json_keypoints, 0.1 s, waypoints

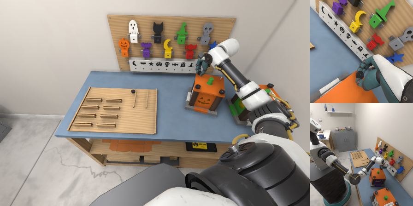R 485 -580 181, 0 0 -100, 95 -30 0, 19, tips 15 30 124, 24 62 126, 6 64 126, -10 40 64, -21 39 57. Base. Head -29 49. Camera 77 -44 642, 55 -31 -77, -48 -88 1
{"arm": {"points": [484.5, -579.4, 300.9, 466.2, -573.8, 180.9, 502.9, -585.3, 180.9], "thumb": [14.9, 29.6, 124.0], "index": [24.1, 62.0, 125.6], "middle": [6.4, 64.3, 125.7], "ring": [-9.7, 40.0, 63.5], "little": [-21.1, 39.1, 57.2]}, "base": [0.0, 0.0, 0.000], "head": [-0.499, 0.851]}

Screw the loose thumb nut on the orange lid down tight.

{"arm": {"points": [485.7, -580.5, 300.6, 478.5, -570.6, 180.6, 492.1, -590.4, 180.6], "thumb": [16.9, 49.4, 117.5], "index": [22.3, 50.0, 121.6], "middle": [5.4, 53.3, 120.7], "ring": [-9.7, 40.0, 60.5], "little": [-20.4, 40.1, 54.7]}, "base": [0.2, 0.3, 0.000], "head": [-0.500, 0.848]}
